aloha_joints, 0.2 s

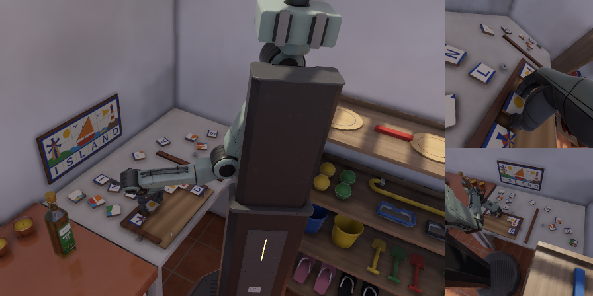R joints -98 15 69 -30 -106 124, 131 428 42, 0 -1 -100, 88 -48 0, 51, tips 20 20 148, 31 91 150, 8 91 150, -13 51 68. Torso joints 794. Base. Camera -949 225 1145, 81 -6 -59, -1 -100 8
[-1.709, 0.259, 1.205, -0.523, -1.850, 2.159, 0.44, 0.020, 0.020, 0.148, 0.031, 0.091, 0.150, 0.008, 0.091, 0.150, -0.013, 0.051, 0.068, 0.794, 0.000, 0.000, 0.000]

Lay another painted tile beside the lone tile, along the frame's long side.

[-1.708, 0.268, 1.164, -0.519, -1.821, 2.175, 0.32, 0.021, 0.030, 0.147, 0.031, 0.086, 0.150, 0.007, 0.086, 0.149, -0.013, 0.052, 0.068, 0.794, 0.000, 0.000, 0.000]
